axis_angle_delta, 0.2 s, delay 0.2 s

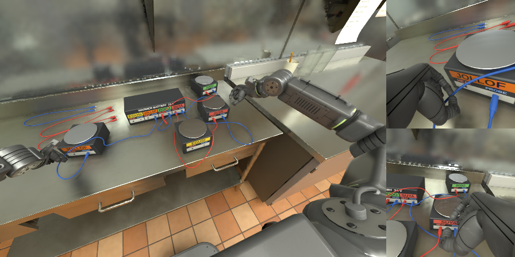R 561 -359 210, 20 50 -84, 94 -34 2, 8, tips 15 25 91, 15 55 91, 5 36 62, -8 33 56, -18 32 50. L 614 364 63, 21 -27 -94, -79 -62 0, 0, tips 15 -31 91, 16 -43 92, 6 -37 57, -8 -33 51, -17 -33 46. Base. Head -20 45. Camera 131 -28 560, 66 -24 -71, -34 -94 0

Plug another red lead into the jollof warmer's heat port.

right position: 0.0 0.0 0.0; gripper: 0.8; thumb: 0.0 0.0 0.0; index: 0.0 0.0 0.0; middle: 0.0 0.0 0.0; ring: 0.0 0.0 -0.1; little: 0.0 0.0 0.0
left position: -4.0 -5.5 0.2; rotation: -0.76 0.34 -0.56 0.1; gripper: 0.0; thumb: 0.1 -0.9 -0.4; index: 0.2 0.8 -0.5; middle: 0.0 0.0 -0.3; ring: 0.0 0.0 -0.3; little: 0.0 0.0 -0.3
base: 0.0 0.0 0.0
head: 0.2 0.0
